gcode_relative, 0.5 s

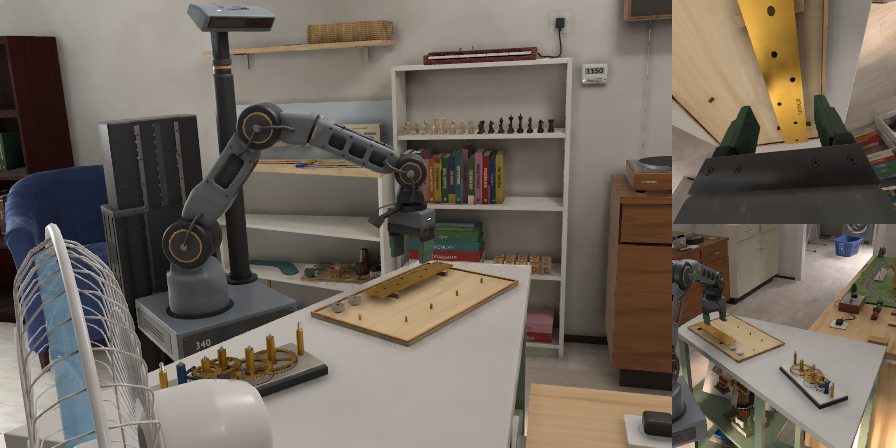R 385 382 81, -1 -1 -100, -98 -21 1, 68. Base. Camera 1493 -548 512, -81 53 -24, 56 83 -5

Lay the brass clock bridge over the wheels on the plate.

G91 G1 X-1.4 Y-0.3 Z-14.1
